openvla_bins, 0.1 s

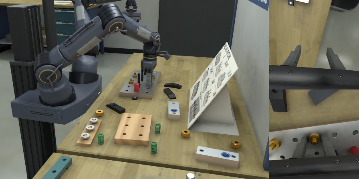R 76 -38 1474, -1 93 38, -25 36 -90, 35. L -22 -349 1747, -2 93 38, -100 -5 8, 61. Base. Camera 559, 1 -93 -38

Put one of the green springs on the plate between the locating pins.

128 126 128 128 128 128 81 128 128 128 128 128 128 141 128 128 128
